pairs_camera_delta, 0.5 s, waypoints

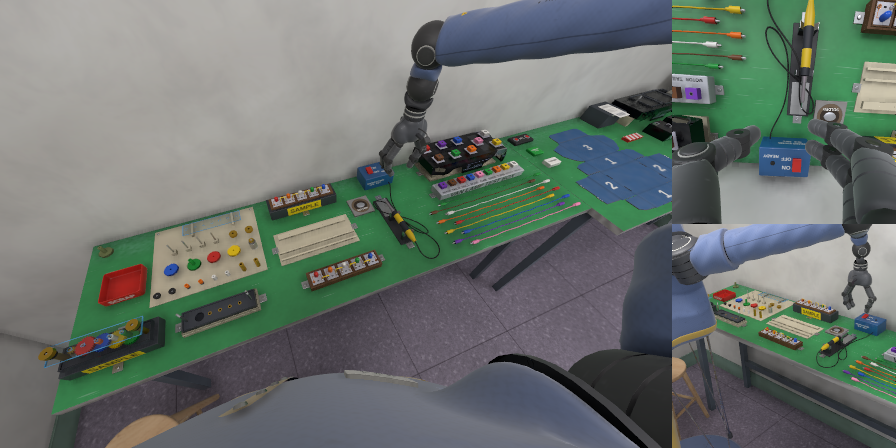R 220 -201 854, -2 61 80, -93 28 -23, 60, tips 0 -42 177, 15 40 178, -15 40 178. Base. Head -5 52. Camera 730, 0 -61 -79

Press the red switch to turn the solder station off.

position x=+7 y=+1 z=-5 rotation rx=-0.7 ry=+0.9 rz=-0.9 grip=-1 thumb thumb_x=+0 thumb_y=+0 thumb_z=+0 index index_x=+0 index_y=+0 index_z=+0 middle middle_x=+0 middle_y=+0 middle_z=+0 | base forward=+0 left=+0 turn_left=+0.0
